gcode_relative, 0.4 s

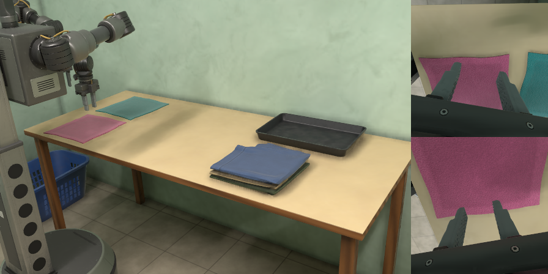R 360 19 127, 0 0 -100, 99 15 0, 40. L 391 267 185, 1 0 -100, 98 -18 1, 55. Base. Camera -819 -1708 797, 70 60 -39, 63 -77 -6

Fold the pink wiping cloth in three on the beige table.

T1 G91 G1 X-14.1 Y-22.6 Z-25.0 A-0.2 B0.0 C-2.6 S40.1
T2 G91 G1 X-37.6 Y-27.7 Z-42.2 A0.3 B0.2 C5.8 S46.1
